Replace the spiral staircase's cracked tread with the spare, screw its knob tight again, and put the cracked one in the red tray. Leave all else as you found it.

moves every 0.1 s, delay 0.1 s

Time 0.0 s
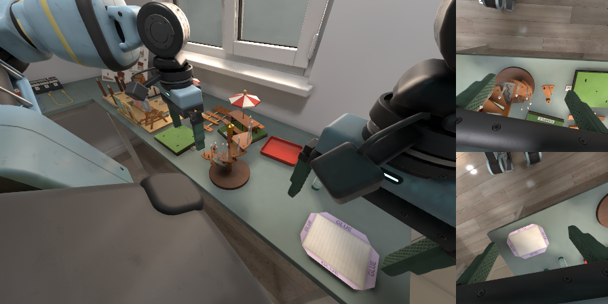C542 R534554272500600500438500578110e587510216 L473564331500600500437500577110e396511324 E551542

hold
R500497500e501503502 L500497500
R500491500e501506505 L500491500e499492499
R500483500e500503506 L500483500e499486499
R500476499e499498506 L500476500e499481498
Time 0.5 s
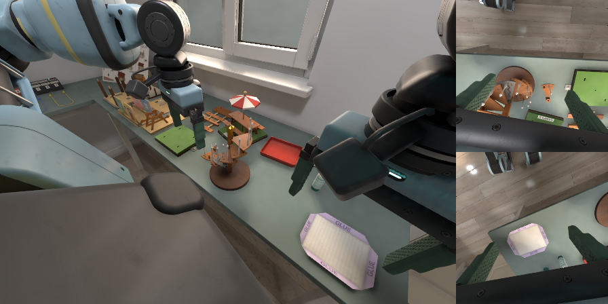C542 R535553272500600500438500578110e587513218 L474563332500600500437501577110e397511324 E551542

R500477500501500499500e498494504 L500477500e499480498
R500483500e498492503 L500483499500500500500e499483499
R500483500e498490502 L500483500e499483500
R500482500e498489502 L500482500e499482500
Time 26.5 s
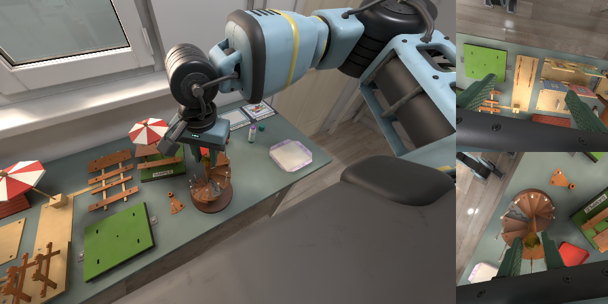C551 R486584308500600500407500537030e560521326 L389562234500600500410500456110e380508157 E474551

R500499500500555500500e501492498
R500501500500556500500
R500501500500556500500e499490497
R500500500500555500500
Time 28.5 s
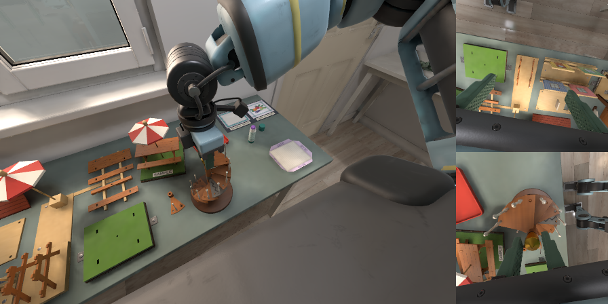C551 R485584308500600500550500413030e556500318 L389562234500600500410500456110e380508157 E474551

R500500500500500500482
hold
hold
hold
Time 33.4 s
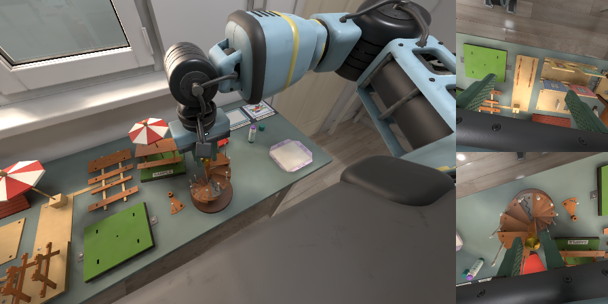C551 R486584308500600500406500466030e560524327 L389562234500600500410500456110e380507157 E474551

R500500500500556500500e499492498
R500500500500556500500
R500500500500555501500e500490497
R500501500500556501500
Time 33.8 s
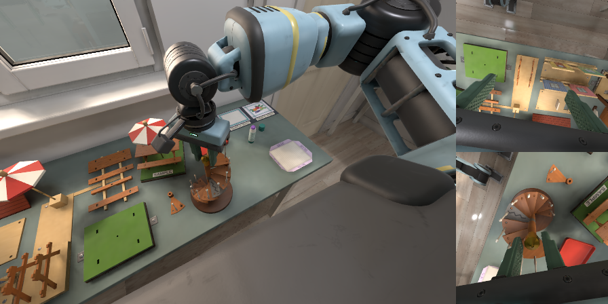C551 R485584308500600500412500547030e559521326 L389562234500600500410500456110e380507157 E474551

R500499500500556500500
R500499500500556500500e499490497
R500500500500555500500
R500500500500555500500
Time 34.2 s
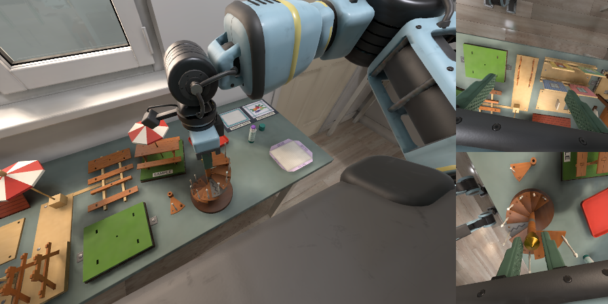C551 R486583308500600500475500597030e559516325 L389561233500600500410500456110e380507157 E474551

R500500500500555500500e499491497
R500500500500556500500
R500500500500556501500
R500501500500556500500e499489496
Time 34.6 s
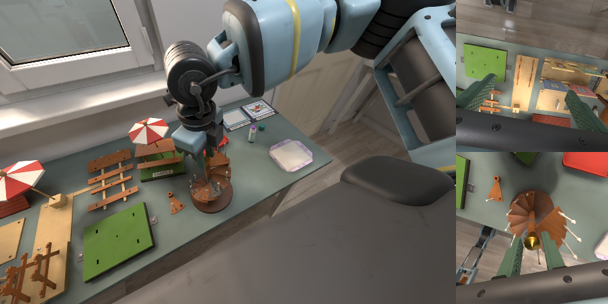C551 R485584308500600500555500584030e559513324 L389561234500600500410500456110e380507157 E474551

R500500500500555500500
R500500500500555500500
R500500500500555500500e498487494
R500500500500556500500
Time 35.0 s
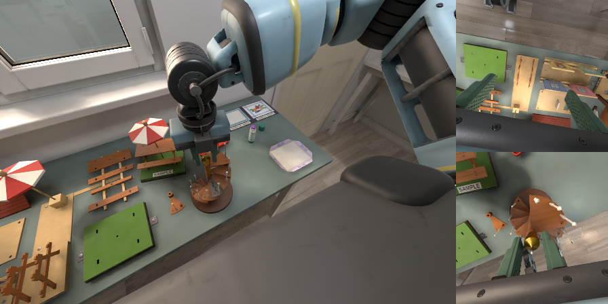C551 R486584308500600500599500516030e558509322 L389562234500600500410500456110e380507157 E474551

R500500500500556500500
R500500500500556500500
R500500500500553500500e496485492
R500500500500543500500
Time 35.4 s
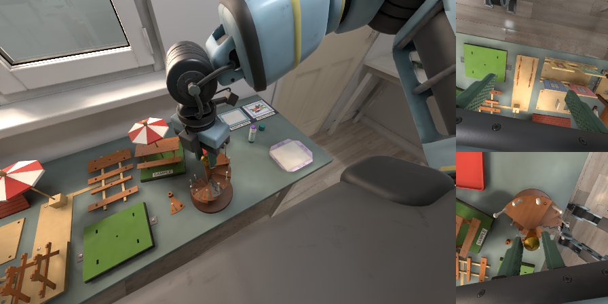C551 R486584308500600500578500438030e557503319 L389561233500600500410500456110e380507157 E474551

R500500500500532500500
R500500500500517500500
hold
R500500500500501500500
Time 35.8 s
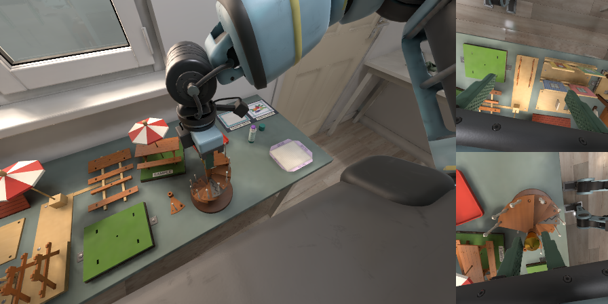C551 R486584308500600500549500413030e556499317 L389561234500600500410500456110e380507157 E474551

R500500500500500500482
hold
hold
hold
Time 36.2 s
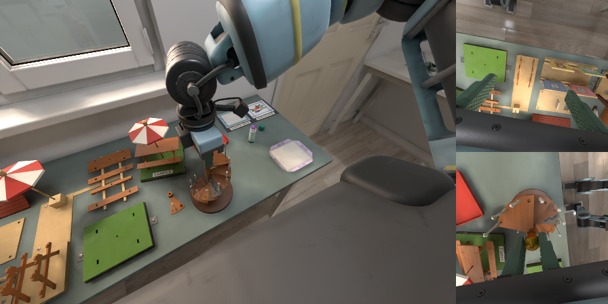C551 R486584308500600500549500413021e556499317 L389561234500600500410500456110e380507157 E474551

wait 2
R500501500500492500500
R500503500500481500500
R500503500500466500500
R500503500500452500500
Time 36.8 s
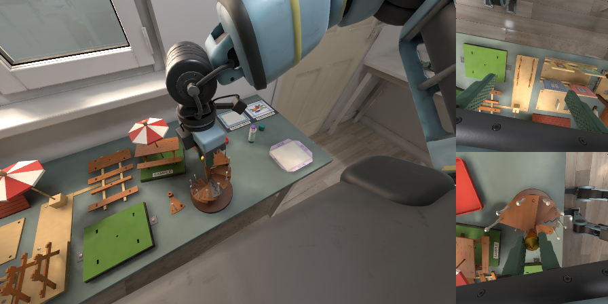C551 R485584308500600500565500424021e556500318 L389561234500600500410500456110e380507157 E474551

R500503500500446500500e503513507
R500503500500444500500
R500503500500444500500
R500503500500444500500e502511505
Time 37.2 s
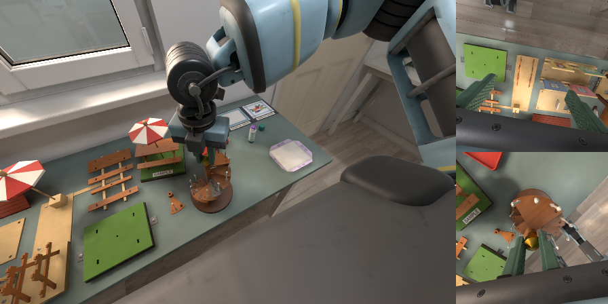C551 R485584308500600500600500493021e558505321 L389561234500600500410500456110e380507157 E474551

R500503500500444500500
R500503500500445500500
R500503500500444500500
R500503500500444500500e500511504
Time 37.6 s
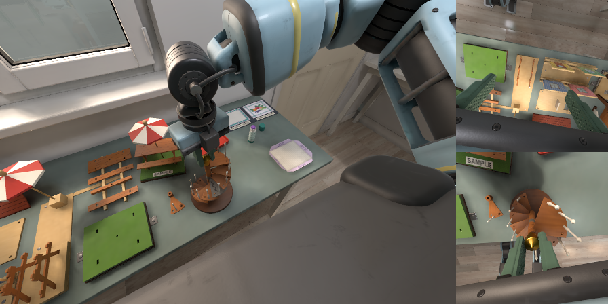C551 R485584308500600500573500568021e559510323 L389561234500600500410501456110e380507157 E474551

R500503500500443500500
R500503500500444500500
R500503500500444500500e500509503
R500502500500444500500
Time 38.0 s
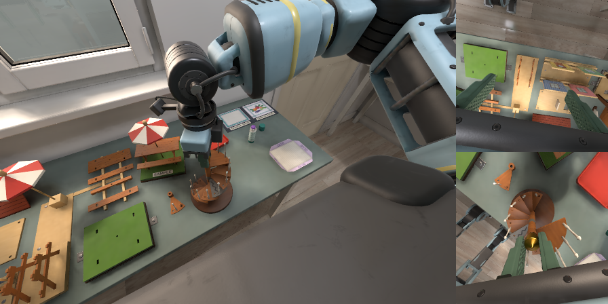C551 R485584308500600500499500600021e559515325 L389561234500600500410500456110e380507157 E474551

R500502500501444500500
R500502500500444500500
R500502500500444500500e499508502
R500502500500444500500
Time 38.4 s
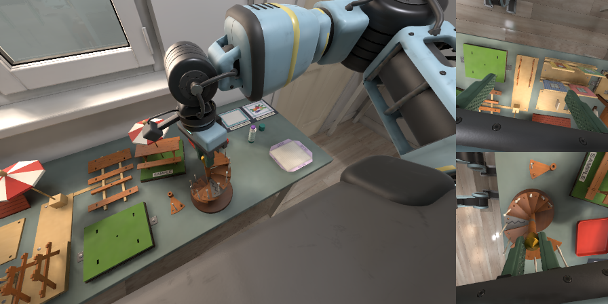C551 R485584308500600500425500566021e559519326 L389561234500600500410500456110e380507157 E474551

R500502500500445500500
R500502500500444500500e500508502
R500502500500443500500
R500502500500444500500
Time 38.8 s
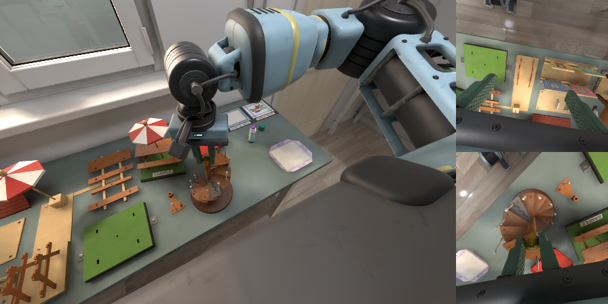C551 R485584308500600500401500490021e560522327 L389562234500600500410500456110e380508157 E474551

R500502500500444500500e500506501
R500502500500444500500
R500502500500444500500
R500502500500446500500e499506501
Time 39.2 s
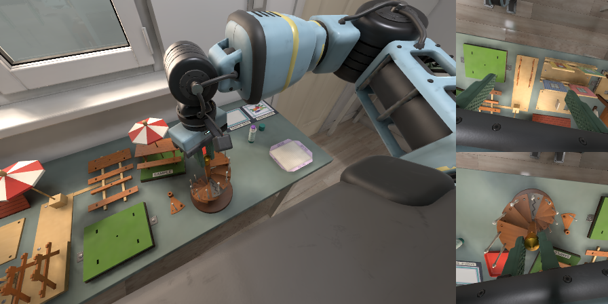C551 R486584308500600500441500420021e560525327 L389561234500600500410500456110e380507157 E474551

R500502500500456500500
R500502500500468500510
R500502500500482500509
hold
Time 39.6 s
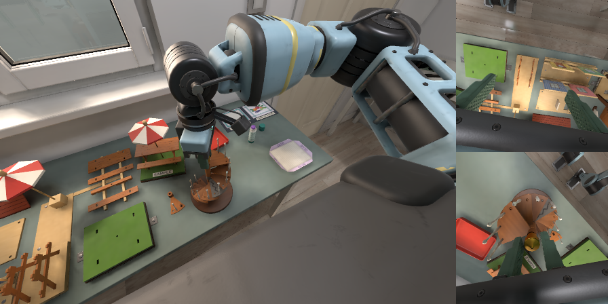C551 R486584308500600500494500400031e560527328 L389561234500600500410500456110e380507157 E474551

hold
R500500500500501500500
R500499500500508500500
R500497500500518500500
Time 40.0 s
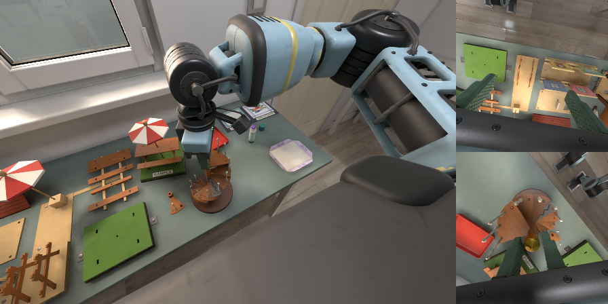C551 R486584308500600500495500400030e560527328 L389561234500600500410500456110e380507157 E474551

R500498500500534500500e501493499
R500499500500548500500
R500500500500555500500
R500500500500556500500e500492498
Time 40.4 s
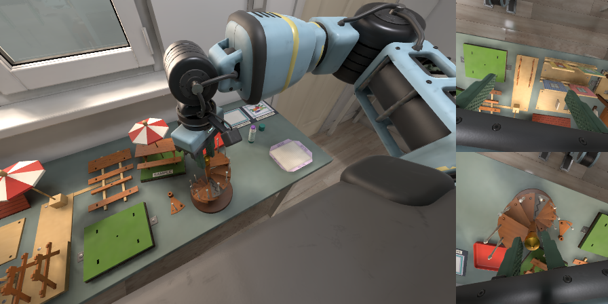C551 R486583308500600500442500418030e560525327 L389562234500600500410500456110e380507157 E474551

R500500500500556500500
R500500500500556500500
R500500500500556501500e500493498
R500500500500556500500
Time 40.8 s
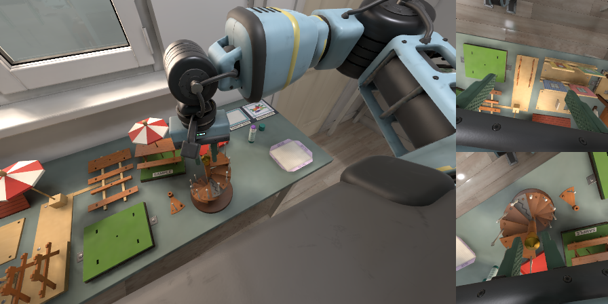C551 R486583308500600500401500489030e560522327 L389561233500600500410500456110e380507157 E474551

R500500500500556500500
R500500500500555500500e500492498
R500500500500555500500
R500500500500556500500e500489497
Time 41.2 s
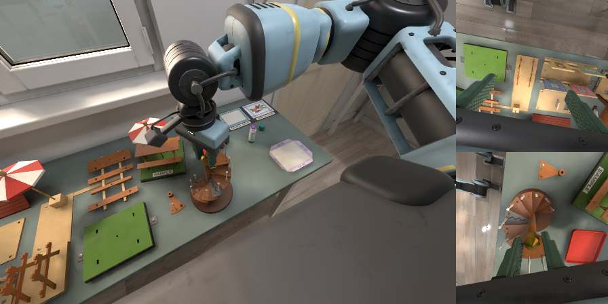C551 R486583308500600500425500566030e560519326 L389561234500600500410500456110e380508157 E474551

R500501500500556500500
R500499500500556500500
R500500500500556500500e500491497
R500500500500554500500
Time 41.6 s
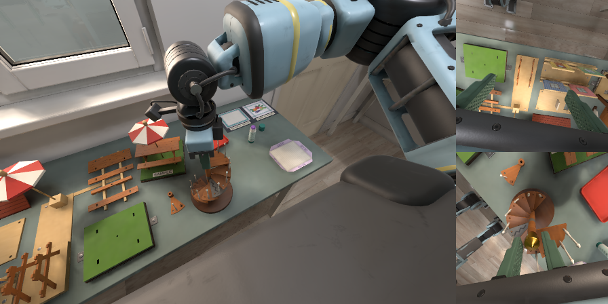C551 R486584308500600500499500600030e559516325 L389562234500600500410500456110e380507157 E474551

R500500500500544500500
R500499500501532500500
R500500500500517500500
R500501500500506500500
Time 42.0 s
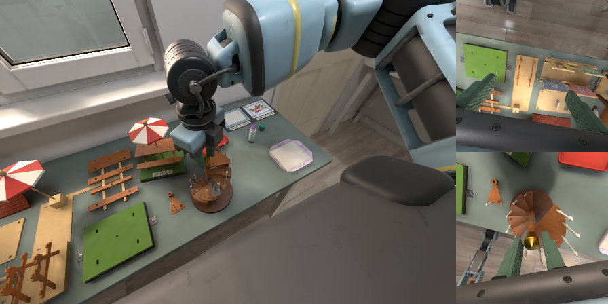C551 R486583308500600500555500584030e559512324 L389561234500600500410500456110e380507157 E474551

Re500497499
R500500500500499500482
hold
hold
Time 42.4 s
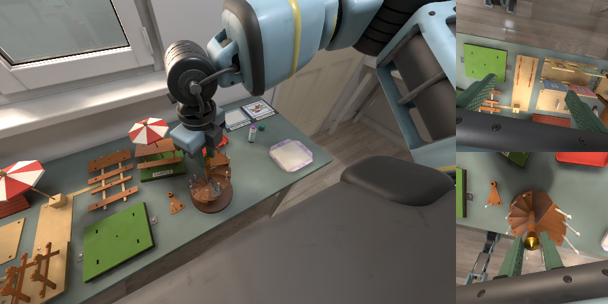C551 R486583308500600500556500583022e559511323 L389561234500600500410500456110e380507157 E474551

hold
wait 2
R500502500500492500500
R500503500500482500500
R500503500500466500500
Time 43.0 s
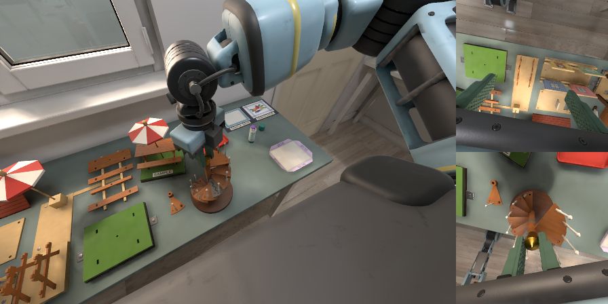C551 R486583308500600500552500585021e559512323 L389561234500600500410500456110e380507157 E474551

R500503500500451500500e500509503
R500503500500445500500
R500503500500444500500
R500503500500444500500e500510503
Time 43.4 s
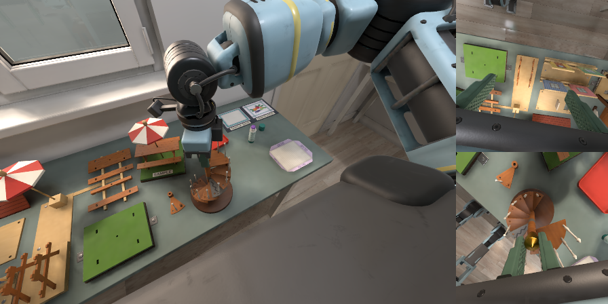C551 R485583308500600500491500600021e559515325 L389561234500600500410500456110e380507157 E474551

R500503500500444500500
R500503500500444500500
R500503500500444500500e501507502
R500503500500443500500
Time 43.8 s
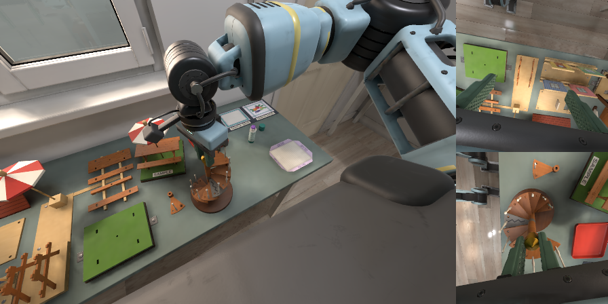C551 R485583308500600500420500560021e560519326 L389561234500600500410500456110e380507157 E474551

R500503500500443500500
R500503500500444500500e500508502
R500503500500444500500
R500503500500443500500
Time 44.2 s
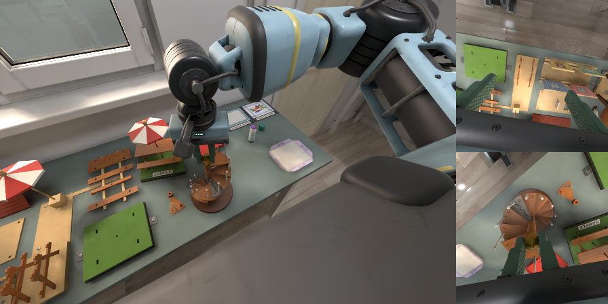C551 R485583308500600500402500482021e560522327 L389561234500600500410500456110e380507157 E474551

R500503500500443500500e500508502
R500503500500444500500
R500503500500446500500
R500503500500455500500
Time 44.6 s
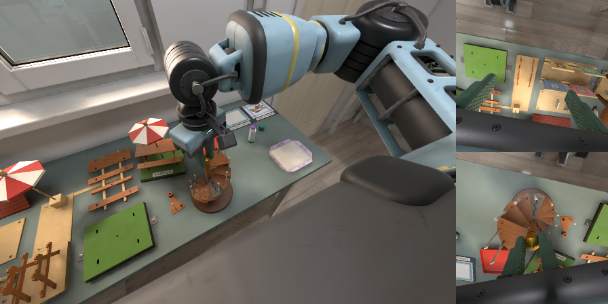C551 R485584308500600500448500415021e560525327 L389562234500600500410500456110e380508157 E474551

R500502500500467500500e499501500
R500499500500482500500
R500496500
R500493500
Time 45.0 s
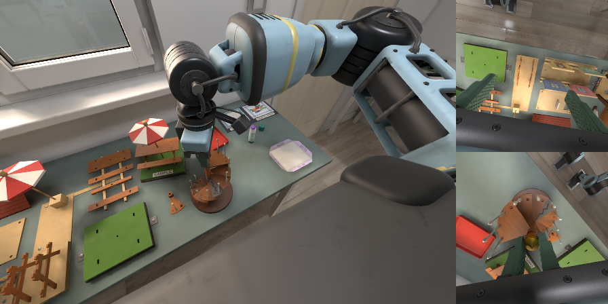C551 R485584308500600500495500400021e560527328 L389562234500600500410500456110e380508157 E474551

R500492500
R501494500
hold
R500500500
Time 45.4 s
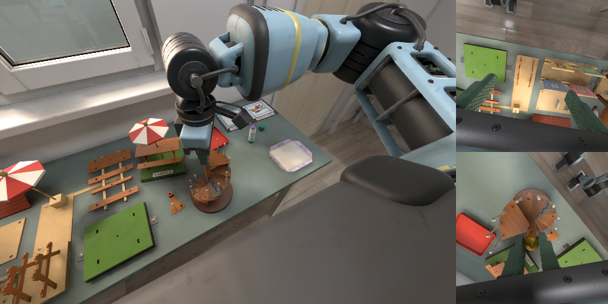C551 R486581308500600500496500400021e560525327 L389562234500600500410500456110e380508157 E474551

hold
R500499500
R500494500
R500488500
R500481500
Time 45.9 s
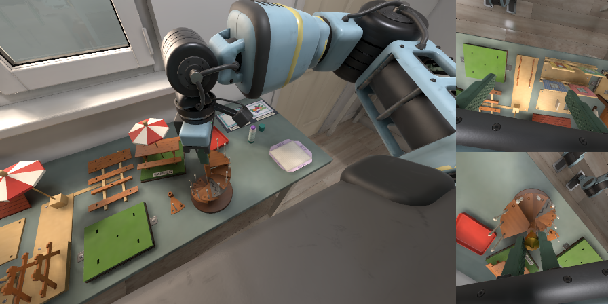C551 R486579308500600500496500400021e560525327 L389562234500600500410500456110e380508157 E474551

R501477501
R506480505500503500500
R513486511500508499500
R523492520500515500500
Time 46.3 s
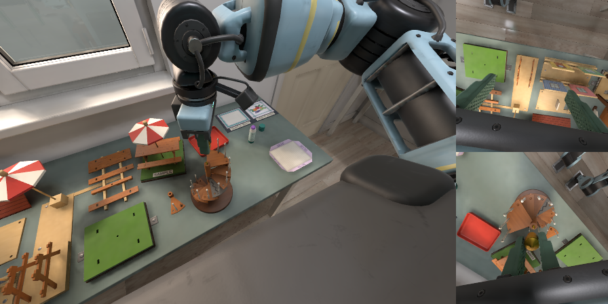C551 R487571309500600500492500400021e561521327 L389562234500600500410501456110e380508157 E474551

R532496527500521500500
R538503532500524500500e540502495
R538511532500524500500
R534523529500521500500
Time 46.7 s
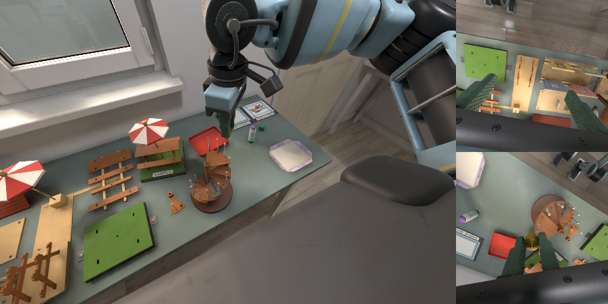C551 R501570321500600500462500407021e575521325 L389562234500600500410501456110e380508157 E474551

R528534524500518499500
R521542518500514499500
R515545514501510500500
R510546510501507500500e510518499
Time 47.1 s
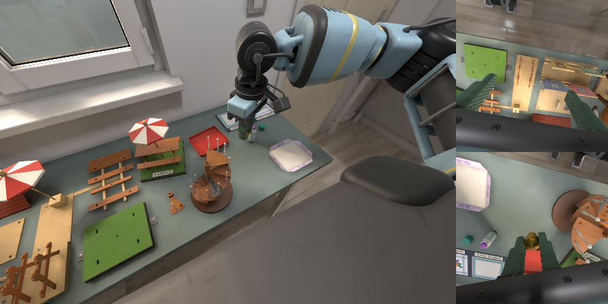C551 R512585331500600500440500420021e588529324 L389561234500600500410501456110e380508157 E474551

R508547507500505500500e505518500
R505547505500504500500e504518500
R504547503e500520501
R502546503501501500500e499520501
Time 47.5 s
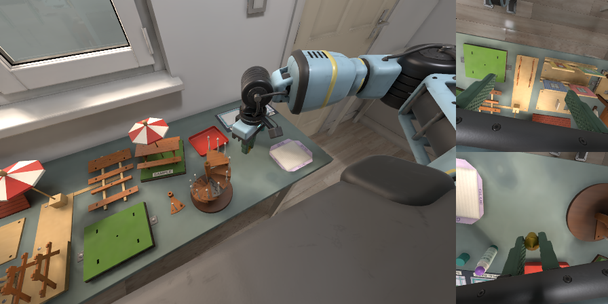C551 R516606334500600500435500424021e591538324 L389562234500600501410500456110e380508157 E474551

R502547501500501500500e497522501
R500537501e496515501
R500529499e496511501
R500519500
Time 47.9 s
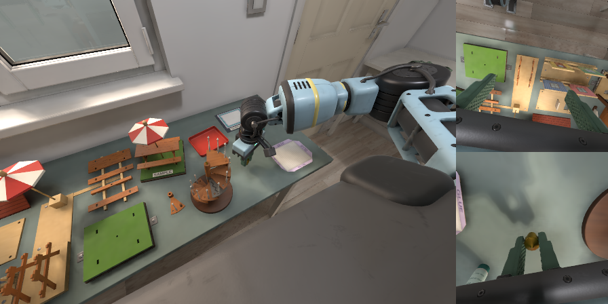C551 R516624334500600500434500425021e589546324 L389561233500600500410500456110e380507157 E474551

R499510500
R500505499
R500501500500500500517
hold
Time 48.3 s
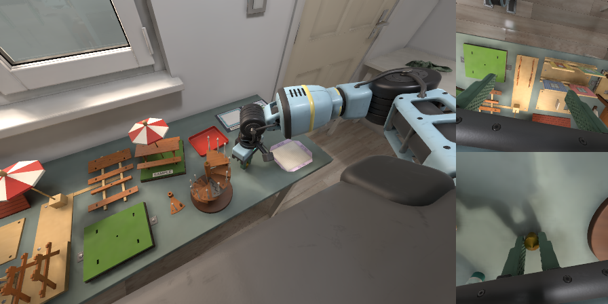C551 R516628334500600500434500425021e588548324 L389561234500600500410500456110e380507157 E474551

hold
hold
hold
hold
R500493500500500500496
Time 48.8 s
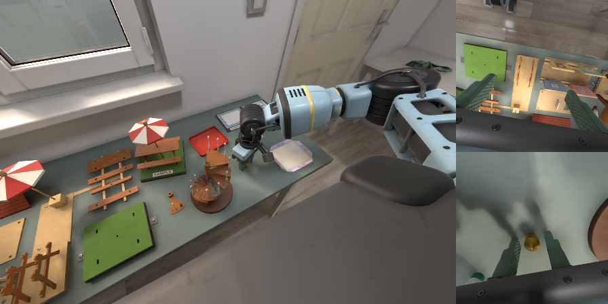C551 R516628334500600500434500425038e588548324 L389561234500600500410500456110e380507157 E474551

R500484500
R500470500
R500460499
R499452499
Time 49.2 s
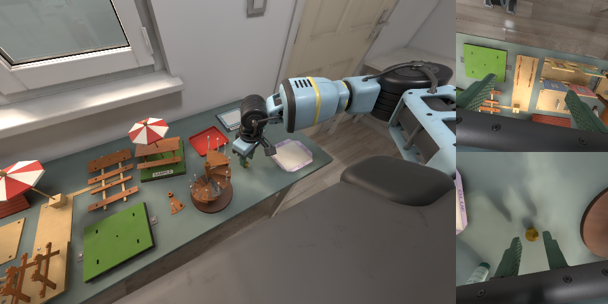C551 R516619334500600500434500425034e589545324 L389561234500600500410500456110e380507157 E474551

R498450498e502478499
R496449496e500475499
R494449494500501500500
R490450492
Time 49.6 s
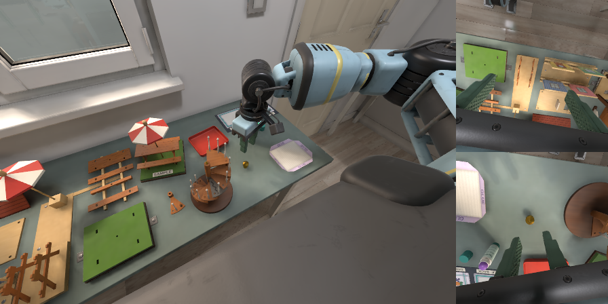C551 R515597333500600500434500425034e591536323 L389561234500600500410500456110e380508157 E474551

R486453488500501500500
R479455482500502500500
R473460477499503500500e473475503
R465472471499504499500
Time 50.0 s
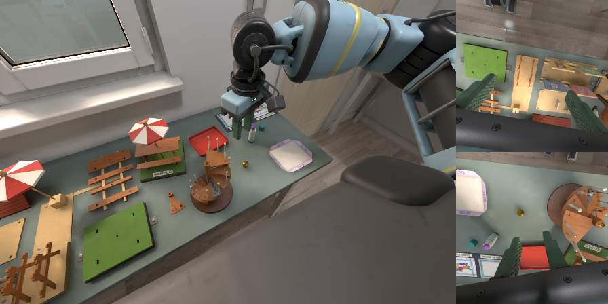C551 R507577326500600500432500427034e586527324 L389562234500600500410500456110e380507157 E474551

R460485466500504499500
R460495466500504500500
R464502470500504501500e460492501
R475507479
